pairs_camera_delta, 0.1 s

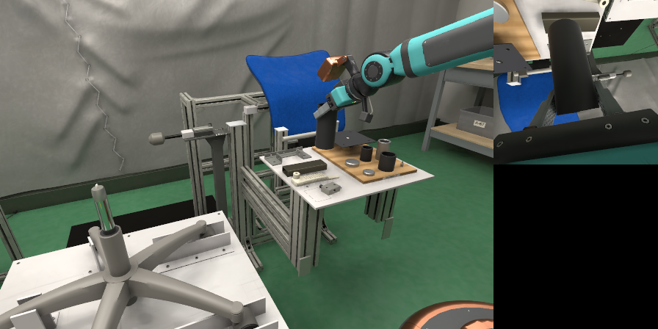R 243 -160 900, -40 32 86, -83 26 -48, 59. Base. Camera 471, -3 -90 -43

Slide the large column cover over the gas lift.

position x=-64 y=+6 z=-35 rotation rx=-0.5 ry=-6.5 rz=-2.6 grip=-10 | base forward=+0 left=+0 turn_left=+0.0
